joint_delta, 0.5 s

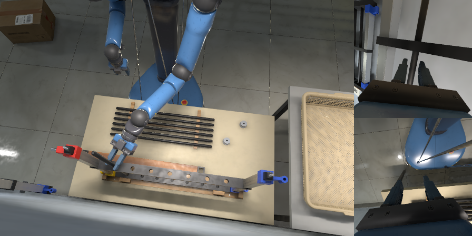R joints -5 -47 135 0 -92 0, 140 -209 737, -7 0 -100, -8 100 1, 54. L joints -27 19 90 -4 -35 4, 690 -89 960, 87 -40 -28, 42 91 0, 30. Torso joints 619. Base. Camera 819 217 2010, -33 -6 -94, -13 99 -2

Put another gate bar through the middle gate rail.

R501500500500500499500 L495434615495447496500 B500500500
